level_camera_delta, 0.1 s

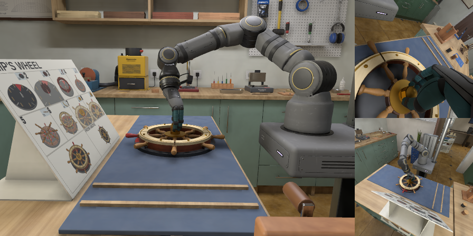R -2 199 804, -3 99 14, 22 15 -97, 23, tips 13 21 104, 18 57 105, 3 57 105. Base. Camera 268, 0 21 98, 100 -1 0

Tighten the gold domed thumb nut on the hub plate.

R499499500500573500485t501514496i499491497m500495498 B500500500
